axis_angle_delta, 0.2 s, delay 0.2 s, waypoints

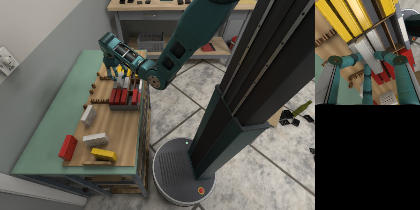R 387 -347 968, -5 0 -100, -35 94 2, 27, tips 0 -20 152, 22 13 153, -17 10 152. Base. Camera 259 310 1505, -9 -61 -78, -99 15 -1

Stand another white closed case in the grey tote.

position: 0.0 0.0 -2.5; rotation: -0.57 -0.75 -0.33 0.1; gripper: 1.2; thumb: 0.0 0.3 -0.1; index: -0.8 -0.5 -0.3; middle: 0.5 -0.2 -0.2
